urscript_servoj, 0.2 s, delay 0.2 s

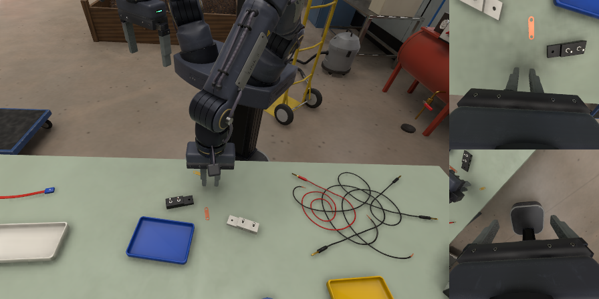R joints -38 35 -3 81 -15 76 40, 445 12 271, 0 0 -100, 0 -100 0, 110. L joints 0 48 -12 89 -17 42 40, 521 266 28, 0 0 -100, 58 -81 0, 21. Torso joints 519. Camera 830 495 525, -61 -38 -70, -57 82 5
servoj([-0.6617, 0.6089, -0.0533, 1.4224, -0.2618, 1.3258, 0.7048]) # right
rq_move(0) # right
servoj([0.0008, 0.8297, -0.2111, 1.5595, -0.2920, 0.7301, 0.6957]) # left
rq_move(206) # left
set_torso([0.519])

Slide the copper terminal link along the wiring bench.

servoj([0.0217, 0.8523, -0.2080, 1.4816, -0.2740, 0.7786, 0.6907]) # left
